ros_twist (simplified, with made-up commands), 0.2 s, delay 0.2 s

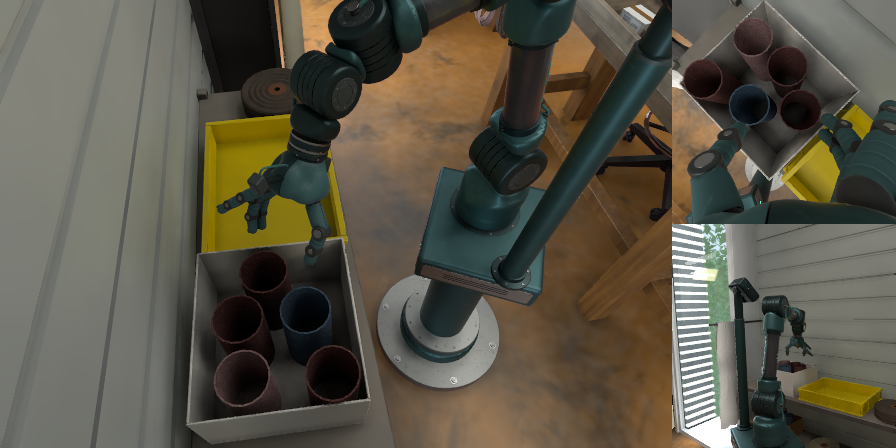R 369 429 266, 14 49 -86, 95 -31 -2, 91, tips 0 -57 144, 35 103 129, 12 53 147, -12 53 147, -35 103 129. Camera 167 773 853, 18 -55 -82, -95 -31 0

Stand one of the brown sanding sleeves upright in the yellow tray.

twist: {linear: {x: 0.058, y: 0.025, z: -0.121}, angular: {x: -0.18, y: -0.08, z: 0.34}}
gripper: {position: 0.091}
thumb: {thumb_x: 0.000, thumb_y: 0.000, thumb_z: 0.000}
index: {index_x: 0.000, index_y: 0.000, index_z: 0.000}
middle: {middle_x: 0.000, middle_y: 0.000, middle_z: 0.000}
ring: {ring_x: 0.000, ring_y: 0.000, ring_z: 0.000}
little: {little_x: 0.000, little_y: 0.000, little_z: 0.000}
